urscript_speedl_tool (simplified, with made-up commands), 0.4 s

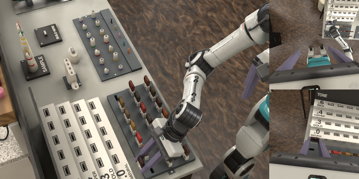R 36 1126 516, -50 84 -21, -39 -1 92, 33. L 305 694 437, 0 100 0, -56 0 83, 128. Camera 1991, 1 81 59, 100 -1 0

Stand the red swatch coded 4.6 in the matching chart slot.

right: speedl(in_tool([0.206, 0.059, 0.053, 0.00, 0.00, 0.00]), a=5)
right: rq_move(255)
left: speedl(in_tool([0.000, 0.000, 0.000, 0.00, 0.00, 0.00]), a=5)
left: rq_move(0)
